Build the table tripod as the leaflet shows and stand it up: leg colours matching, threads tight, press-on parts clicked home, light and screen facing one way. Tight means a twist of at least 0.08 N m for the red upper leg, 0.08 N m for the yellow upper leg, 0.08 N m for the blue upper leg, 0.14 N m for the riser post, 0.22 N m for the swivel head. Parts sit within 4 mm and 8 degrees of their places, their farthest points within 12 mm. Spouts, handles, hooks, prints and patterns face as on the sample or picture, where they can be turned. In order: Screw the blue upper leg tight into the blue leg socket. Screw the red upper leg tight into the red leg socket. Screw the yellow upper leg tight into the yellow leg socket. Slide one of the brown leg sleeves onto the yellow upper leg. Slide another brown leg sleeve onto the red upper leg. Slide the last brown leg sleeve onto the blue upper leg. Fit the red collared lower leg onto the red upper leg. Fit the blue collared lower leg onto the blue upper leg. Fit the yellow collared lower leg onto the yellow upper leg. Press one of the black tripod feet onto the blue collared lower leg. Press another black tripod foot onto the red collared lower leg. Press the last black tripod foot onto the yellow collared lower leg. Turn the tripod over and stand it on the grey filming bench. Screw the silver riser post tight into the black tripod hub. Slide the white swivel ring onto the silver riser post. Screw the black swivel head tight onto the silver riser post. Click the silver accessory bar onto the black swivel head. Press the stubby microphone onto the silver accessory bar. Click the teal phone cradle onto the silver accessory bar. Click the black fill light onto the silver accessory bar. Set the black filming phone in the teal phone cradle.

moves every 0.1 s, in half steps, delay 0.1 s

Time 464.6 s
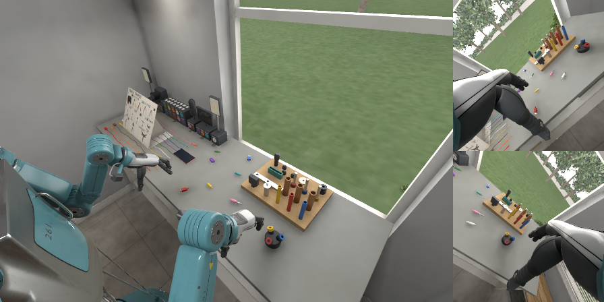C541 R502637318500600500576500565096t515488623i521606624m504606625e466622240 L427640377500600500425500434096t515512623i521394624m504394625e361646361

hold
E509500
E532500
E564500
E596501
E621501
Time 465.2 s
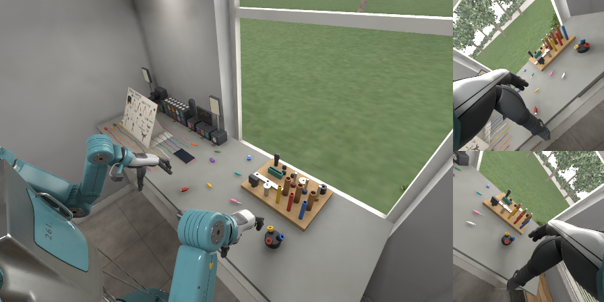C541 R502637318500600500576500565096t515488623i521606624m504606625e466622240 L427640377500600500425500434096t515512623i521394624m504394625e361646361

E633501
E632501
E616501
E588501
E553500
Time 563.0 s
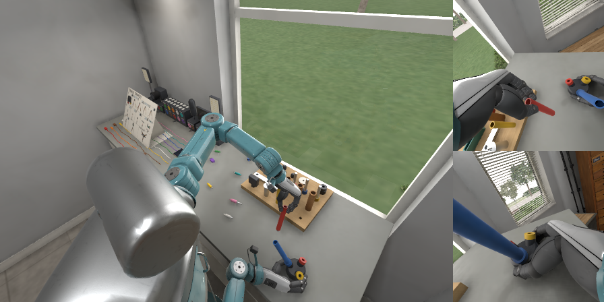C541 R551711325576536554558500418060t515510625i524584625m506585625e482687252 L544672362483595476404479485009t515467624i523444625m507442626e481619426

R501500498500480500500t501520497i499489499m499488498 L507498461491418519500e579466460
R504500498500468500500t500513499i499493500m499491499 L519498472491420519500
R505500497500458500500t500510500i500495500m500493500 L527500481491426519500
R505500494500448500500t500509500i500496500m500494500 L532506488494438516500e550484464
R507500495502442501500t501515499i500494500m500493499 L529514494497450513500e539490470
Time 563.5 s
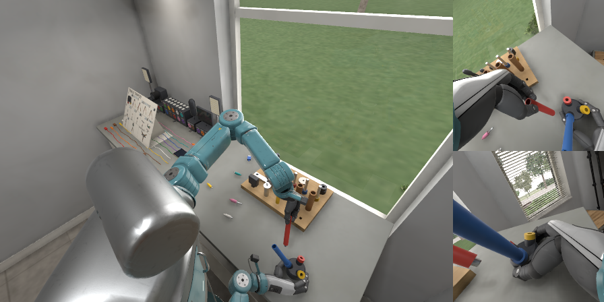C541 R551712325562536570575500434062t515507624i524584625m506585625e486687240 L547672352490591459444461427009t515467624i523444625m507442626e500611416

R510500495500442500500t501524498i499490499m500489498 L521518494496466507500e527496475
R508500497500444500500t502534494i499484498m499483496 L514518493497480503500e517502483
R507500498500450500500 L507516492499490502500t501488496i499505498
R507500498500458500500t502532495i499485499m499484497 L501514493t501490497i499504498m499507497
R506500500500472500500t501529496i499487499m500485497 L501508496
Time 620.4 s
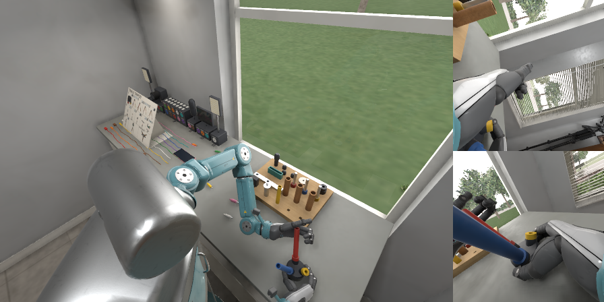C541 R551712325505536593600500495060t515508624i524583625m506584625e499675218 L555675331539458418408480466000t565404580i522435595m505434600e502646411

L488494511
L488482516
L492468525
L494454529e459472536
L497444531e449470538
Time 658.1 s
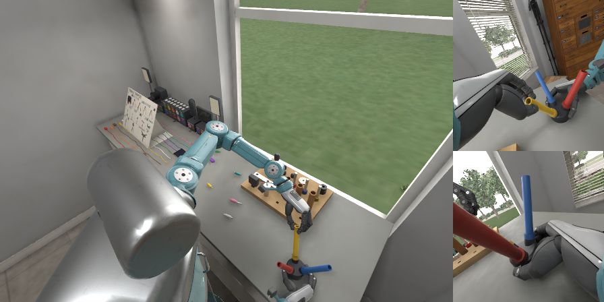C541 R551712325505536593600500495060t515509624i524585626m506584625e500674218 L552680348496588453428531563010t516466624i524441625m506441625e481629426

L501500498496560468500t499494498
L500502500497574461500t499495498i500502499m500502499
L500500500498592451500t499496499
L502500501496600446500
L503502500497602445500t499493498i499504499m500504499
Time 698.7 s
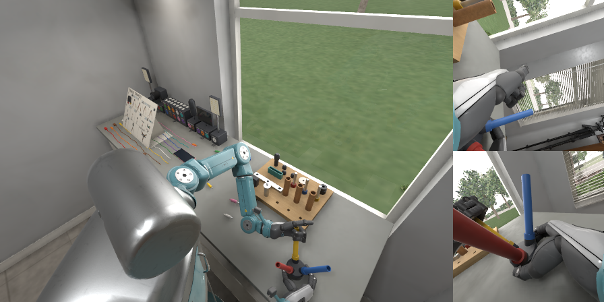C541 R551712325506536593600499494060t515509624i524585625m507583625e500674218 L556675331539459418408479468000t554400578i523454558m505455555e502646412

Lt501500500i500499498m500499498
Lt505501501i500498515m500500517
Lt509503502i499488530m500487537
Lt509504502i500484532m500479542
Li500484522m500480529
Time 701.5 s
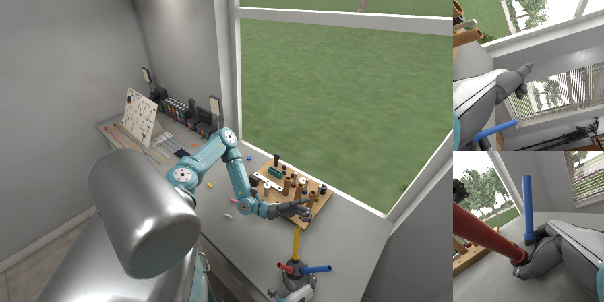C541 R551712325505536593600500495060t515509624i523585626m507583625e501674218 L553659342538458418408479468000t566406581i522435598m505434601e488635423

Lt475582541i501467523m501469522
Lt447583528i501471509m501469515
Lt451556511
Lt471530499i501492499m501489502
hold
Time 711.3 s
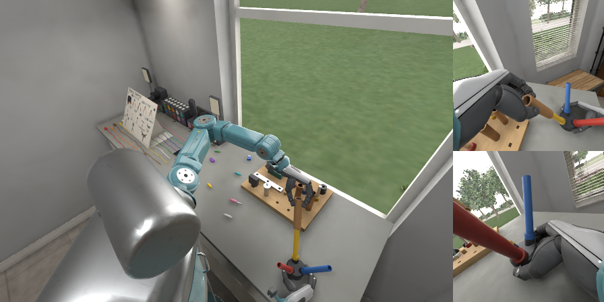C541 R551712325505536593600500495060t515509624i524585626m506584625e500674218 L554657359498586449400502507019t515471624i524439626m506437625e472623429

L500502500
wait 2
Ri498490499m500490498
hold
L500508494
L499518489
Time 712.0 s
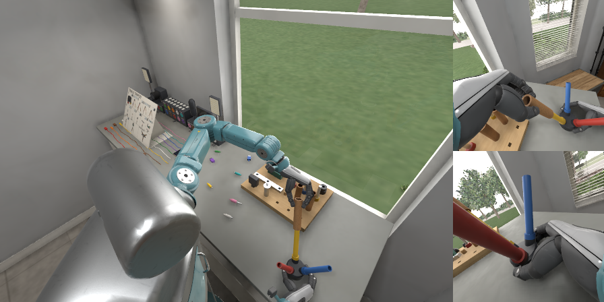C541 R551712325505536593600500495060t515509624i523585625m507583625e500674218 L554658358498586449400502507019t515471624i524439626m506437625e472623429

L499532483
L497544476
Rt501519498i499491500 L496552470
L499554470
Rm500491499 L498554472
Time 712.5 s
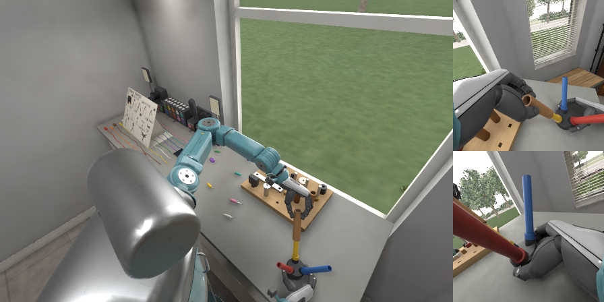C541 R551712325505536593600500495060t515509624i523585625m507583625e500674218 L553669353498586449400502507019t515471624i524439626m506437625e475626428

Rt501520498 L498552472
Rt501521498m500490499 L497546473
Rm500490498 L497536479
L498526487
Rt501522497i499490499 L498514493t502488497i499507497m500505498
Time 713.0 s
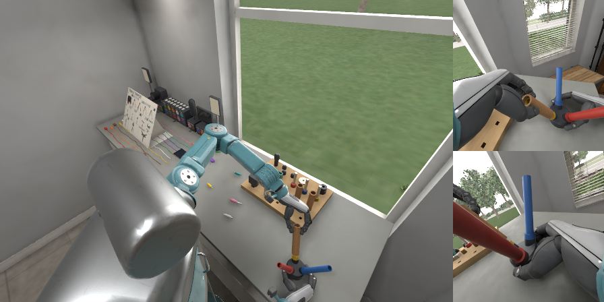C541 R551712325505536593600500495060t515509624i523585626m507583625e500674218 L552681346498586449400502507019t515471624i524439626m506437625e480632426

L500506497t501496499i500502499m500502499
Lt500501500i500499500m500499500
Lt500501500m500499500
Rt501520498i500491500 Lt500502500i499498500m500498500
Rt501519498 Lt500502500i500498500m500498500
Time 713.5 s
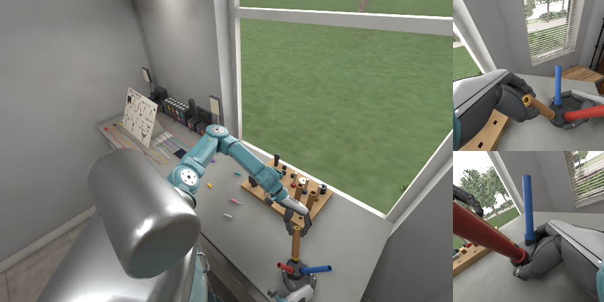C541 R551712325505536593600500495060t515509624i523585625m507583625e500674218 L552682345498586449400502507022t515473624i524437626m506435625e480633426

Rt501518499i499492500m500491499 Lt500505500i500493500m500494500
Lt500508500i500489500m500491500
Lt500506500
Rt501522497i499490499m500489498
Rt501524497i499489499m500488498
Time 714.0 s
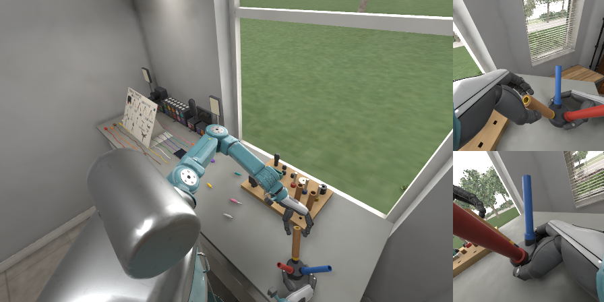C541 R551712325505536593600500495060t515509624i523585626m507584625e500674218 L552682345498586449400502507039t515480624i524427626m506426625e480633426

Rt501525497
Rt501524497
Rt501523497
hold
Rt501522497m500489498
hold
Rt501521498i500490500
L500494503
Rt500520498i499491500m500490499 L501486508
L503476518502496501500
Rt501521497i499490499 L506470529503492503500
Rt501522497m499489498 L512468547509484505500
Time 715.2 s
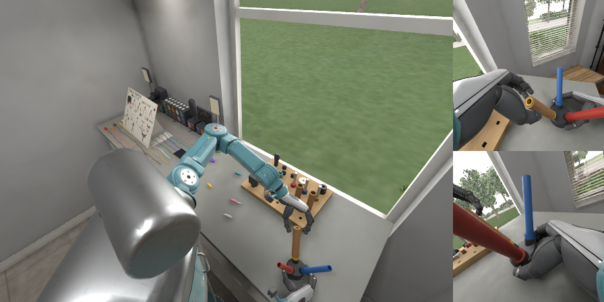C541 R551712325505536593600500495060t515509624i523585626m507584625e500674218 L553679347498586449400502506041t515481624i524425626m506425626e479631427

L519468564516474506500
L524474579523464510500
Rt501520498i499491500m500490499 L531482593529456512500
Rt501519498 L534490601534448513500
Rt500518499m500491499 L537494604535444514500e540506487
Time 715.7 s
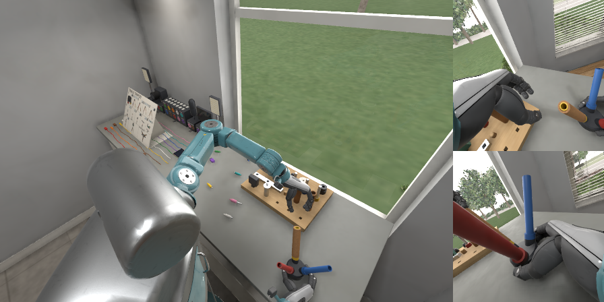C541 R551712325505536593600500495060t515509624i523585625m507584625e500674218 L558672367504593465402496479041t515481624i524425626m506425626e478628427

Rt500518498 L537498598534446513500
Rt501519498m500490498 L534502590532452512500
Rt501522497i499490499m500489498 L527510573525462511500
L520512554519470509500
L514512533515482505500
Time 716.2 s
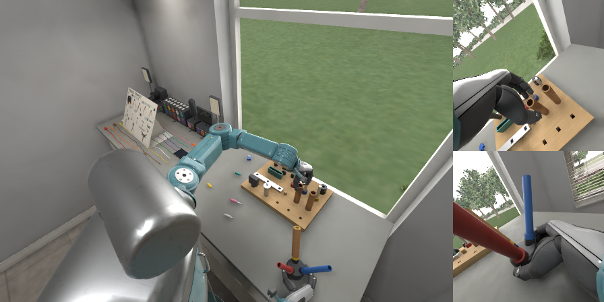C541 R551712325505536593600500495060t515509624i523585626m507583625e501674218 L567672392502600493423497437041t515481624i524425626m506425626e488630424

L508512518509490502500
Rt501520498i500491500m500490498
Rt501519499
Rt500518499i500492500m500491499
Ri499492500
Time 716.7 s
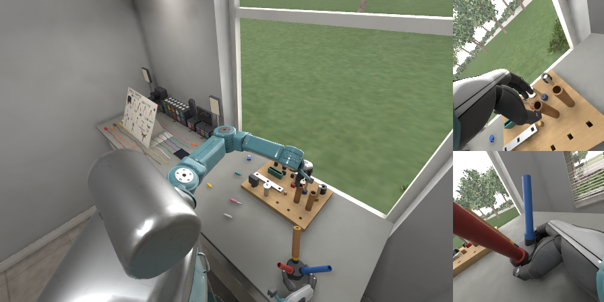C541 R551712325505536593600500495060t515509624i524585626m507583625e501674218 L569674398500600500429500430041t515481624i524425626m506425626e491632422

Rt501522497i499490499m499489498 L500502500
Rt501524497i499489499m499488498 L500508500
Rt501525496i499488499 L502516501
Rt501524497 L502528501
Rt501523497i499489500 L500536500
L500538500498500499500
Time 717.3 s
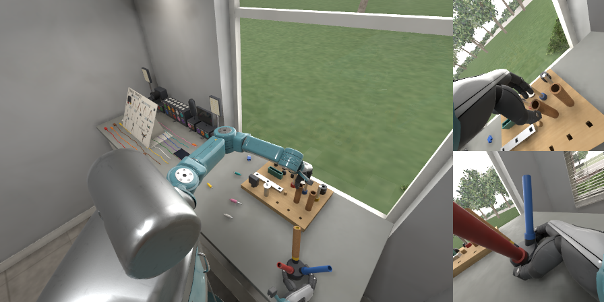C541 R551712325505536593600500495060t515509624i524585625m507584625e501674218 L569678398500600500429500430041t515481624i524425626m506425626e491633422

Rt501521497i499490499m500489498 L500534500t500496500i500504500m500503500
Ri499490499 L500524500t500494500i500506500m500505500
L500512500t500494500i500506500m500505500
L502504501t500495500i500506500m500505500
Rt500520498i500491500m500490499 L500502500t500496500i500506500m500505500
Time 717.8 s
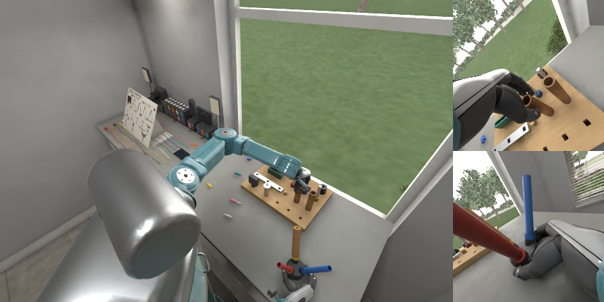C541 R551712325505536593600500495060t515509624i523585625m507583625e501674218 L569685398500600499429500430031t515476624i524430626m506429626e490635422

Rt500519498 Lt500496500i500506500m500505500
Rt500518498i499492500m500491499 Lt500496500i500506500m500505500
Lt500501500i500502500m500506500
Lt500497499i500503499m500502499
L500498500t501490497i499505498m500503498
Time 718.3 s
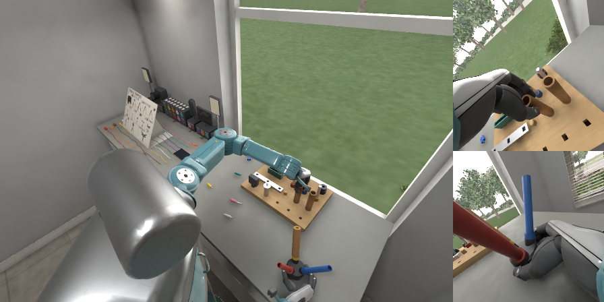C541 R551712325505536593600500495060t515509624i523585626m507584625e501674218 L569685398500600499429500430022t515473625i524437626m506436626e490635422

Rt501519498i500491499m500490498 L500494500t501483496i499507498m500504498
L500482500t501487497i499505498m500504498
L500472500i499506498m500505498
L500466500
L500464500m500506498
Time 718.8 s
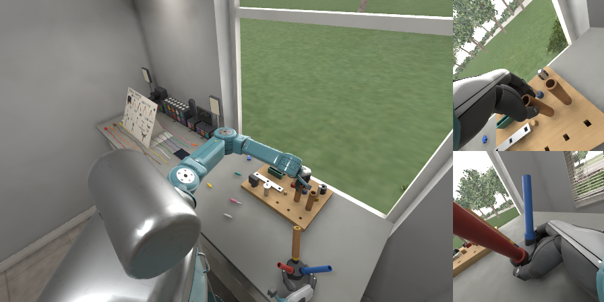C541 R551712325505536593600500495060t515509624i524585625m507584625e501674218 L569682398500600499429500430019t515471624i524438625m506435625e490634422

Rt500517499i499492500m499491499 L500470500t501488497
L500478500
L500490500
Rt501519498i499491500 Lt501487496i499507498
Rt501522498i499490500m500489499 Lm500507497
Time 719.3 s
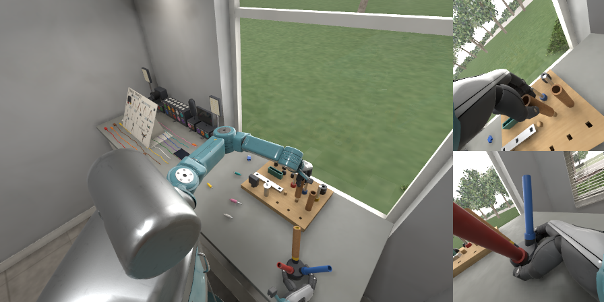C541 R551712325505536593600500495060t515509624i524585625m506584625e501674218 L569675398500600499429500430019t515471624i524438625m506435625e491633422

Rt501523497m500489498
L500498500500502500500t501486496i498507498
Ri499489499 L497494495501510498500
L492488485504518498500
Rt501522497i499490499 L484480476504532498500
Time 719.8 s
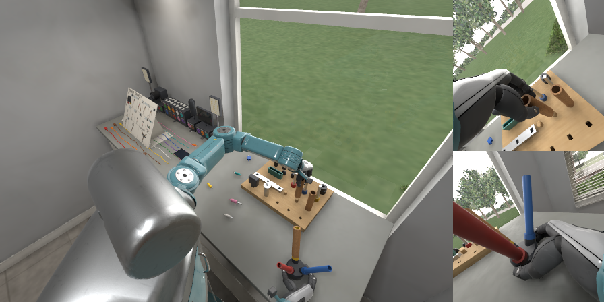C541 R551712325505536593600500495060t515509624i523585626m507583625e501674218 L569675397500600500427500432019t515471624i524438625m507436625e490632422

L480470465505548497500t502485496i499508498m499507497
Rt501521498 L473460455507564495500
Rt501520498i500491500m500490499 L466452444508576497500
Rt501519498m500491499 L463448439510584495500
Ri500492500 L461446438510588495500
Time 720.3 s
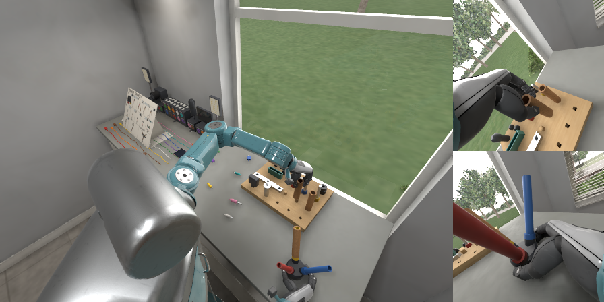C541 R551712325505536593600500495060t515509624i523585625m507583625e501674218 L563666387505600505403506475019t516471624i524438626m506436625e481627426

L460448436511588496500
L458452432511588496500
L458458429514588499500
L456464428517588499500
L456470425520588501500e545502488
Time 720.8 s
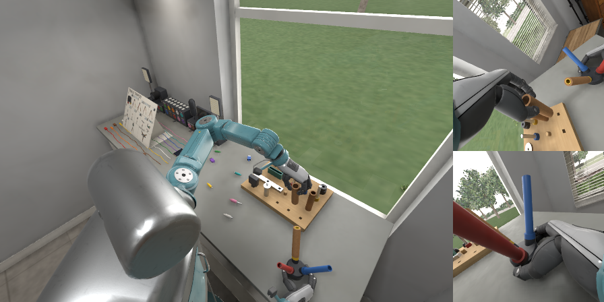C541 R551712325505536593600500495060t515509624i524585626m507584625e501674218 L552653370514599510416507554018t516471624i524438626m506436625e476623428

L456474422521588503500
L454476421523588501500
L453478423523586501500
L453480423524586502500
L453486423526586504500
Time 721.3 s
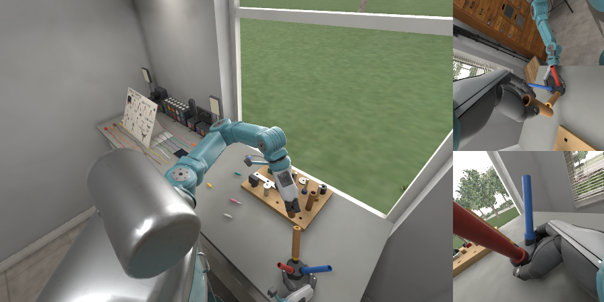C541 R551712325505536593600500495060t515509624i524585626m507584625e500674218 L540646349524596514481490598018t516471624i524438626m506436625e492625422

L453494423527584505500e602490419
L453500423530584505500e598484405
L453508423532582506500e592484390
L453514423533580507500e582482380
L458520427532576506500e563466388
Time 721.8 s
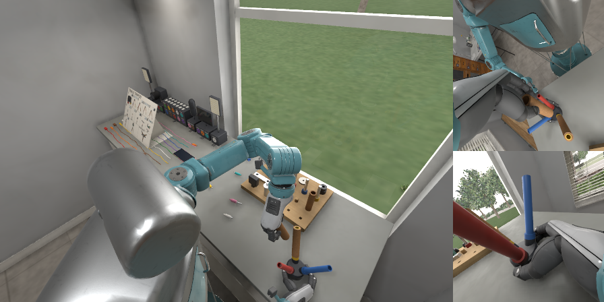C541 R551712325505536593600500495060t515509624i524585626m507584625e500674218 L528645329533593517556466576018t516471624i524438626m506436625e519623399

L464524435530570505500e543452398
L472526450526556504500e528460416
L482528463519544503500t500485496m500507498e516472435
L491528479511528502500e509486462
L499524489504516501500
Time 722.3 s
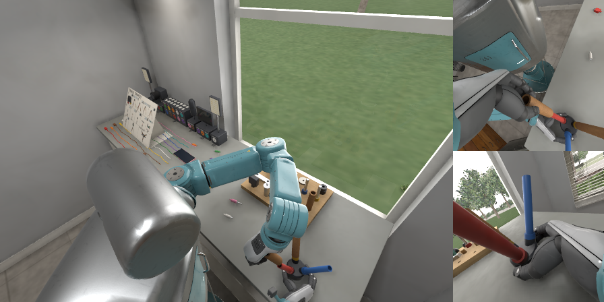C541 R551712325505536593600500495060t515509624i524585626m507584625e500674218 L520651313540590520587456521018t516471624i524438626m506436625e530613373

L503518497
L504512501500502500500
L503506503
hold
hold
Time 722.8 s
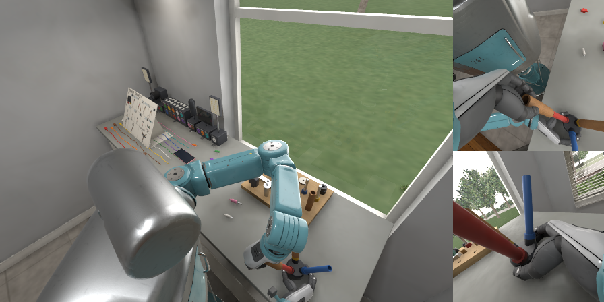C541 R551712325505536593600500495060t515509624i524585626m507584625e501674218 L520655312541589519589456513018t515470624i524438626m506435625e531614371

hold
L501502498
Rt501520498i499491499m499490498 L503504500503498500500
L503504500
L503504500503498500500
L503504500
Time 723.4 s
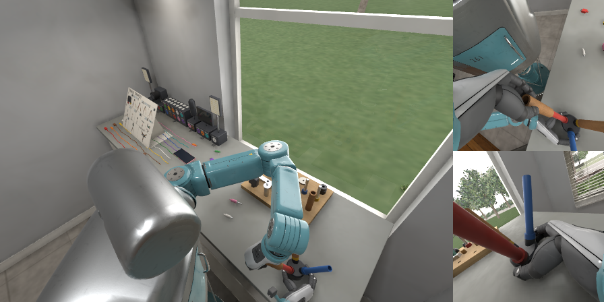C541 R551712325505536593600500495060t515509624i524585625m507584625e501674218 L521656312541589520589456513018t515470624i524438626m506435625e531614370

Rt501519498i499491500 L503504500t502485496m500508497
L502504501
Rt501518498i499492500m500491499 L503506503
L503506503
Rt501519498i499491500m500490499
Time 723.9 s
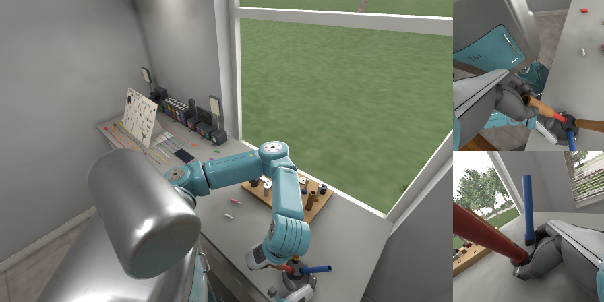C541 R551712325505536593600500495060t515509624i523585625m506584625e501674218 L521657312541589521589456514018t515470624i524438626m506435625e531615370

hold
L501500498
Rt501521498
Ri500490499
Rm500489498 L500502500
L503508503
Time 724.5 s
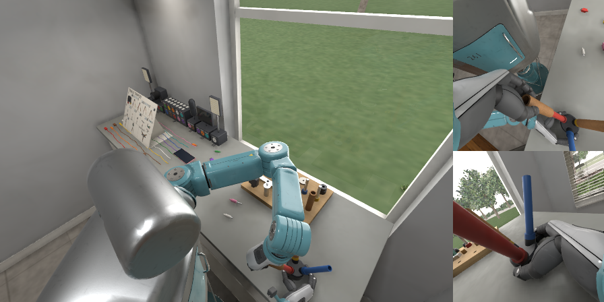C541 R551712325505536593600500495060t515509624i523585626m507584625e501674218 L522658312541589521589456514018t515470624i524438626m506435625e531615370

L509518505
Rt501520498i499491500m500490499 L516532509
L521544510
Rt501519499i499492500m500491499 L524552512
L525554514501500498500t503485496
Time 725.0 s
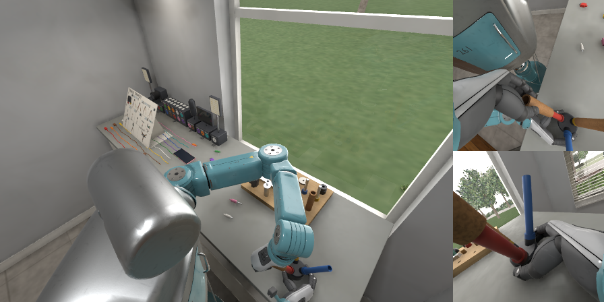C541 R551712325505536593600500495060t515509624i524585626m507584625e501674218 L525666314541589521589456514018t515470624i524438626m506435625e531620373

L526554512
Rt501522497i499490499m499489498 L526554512e495522515
Rt502526496i499487499m499487497 L522548511
Rt502528495i499486499m499486497 L518536510498502499500
Rt502527496i499487500 L512524505
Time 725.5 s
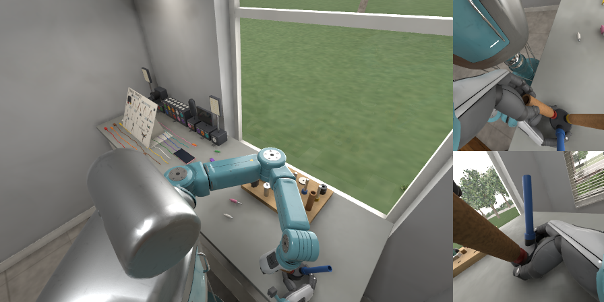C541 R551712325505536593600500495060t515509624i524585625m506583625e501674218 L532680317541589522589456513018t516470624i524438626m506436625e530627376

Rt501525496i499488499m500488498 L507514504t501489497i498506498m500506498
Rt501522497i499490499m500489498 Lt500496499i499502499m500502499
Rt501521497 Lt500501500i500499500m500499500
Rt501519498i499491500m500490499 Lt500501500m500499500
Rt501518498i500492500m500491499 L500500500t500502500i500499500m500498500
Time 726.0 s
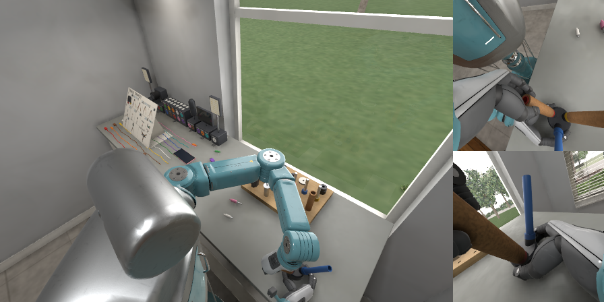C541 R551712325505536593600500495060t515509624i523585625m507583625e500674218 L533682318542588521589455513021t516472624i524437626m506434626e530629377

Rt501517499i500493500m500492499 Lt500502500i500498500m500498500
Rt501516499 Lt500505500i500493500m500495500
Rt501517499 Lt500509500i500489500m500491500
Rt501520498i499491499m500491498 Lt500507500m500493500
Rt501521497m500490498 Lt499504500m500497500
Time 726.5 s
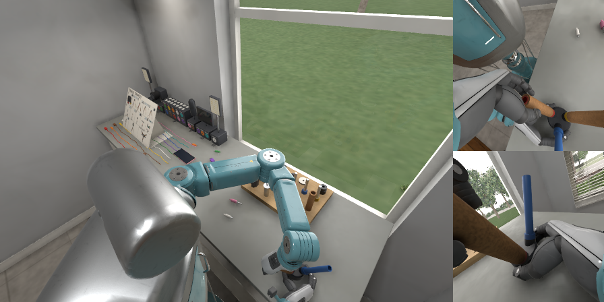C541 R551712325505536593600500495060t515509624i524585626m507583625e500674218 L533682318542588521588455513036t516479624i524428626m507427626e530629377

Rt501522497
Rt501521498i499491500
Rt501519498
Rt501518498i499491500m499491499
Ri499492500
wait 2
L496494499
Rt501520498i500491499m500490498 L493484496
L487472494
